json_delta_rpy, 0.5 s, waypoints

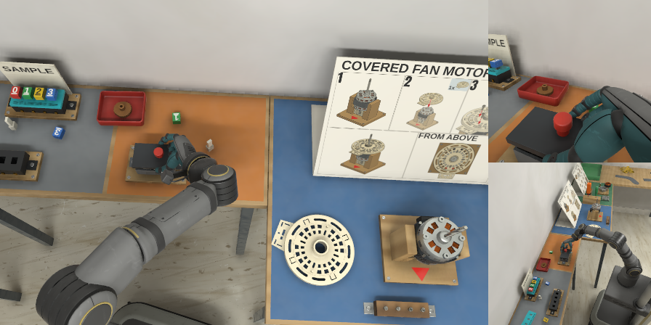R 537 71 63, -18 67 -72, 97 26 0, 35, tips 13 7 105, 13 72 106, 6 37 53. Base. Camera 227 -179 959, 36 7 -93, 29 -96 4

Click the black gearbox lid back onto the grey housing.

{"arm": {"position": {"x": -0.1, "y": 0.5, "z": -13.7}, "rotation": {"roll": -0.5, "pitch": -0.2, "yaw": -0.1}, "grip": 0.25, "thumb": {"thumb_x": 1.0, "thumb_y": 21.2, "thumb_z": -2.9}, "index": {"index_x": 1.7, "index_y": -21.0, "index_z": -2.9}, "middle": {"middle_x": 0.0, "middle_y": 0.0, "middle_z": -0.1}}, "base": {"forward": 0.0, "left": 0.1, "turn_left": 0.0}}
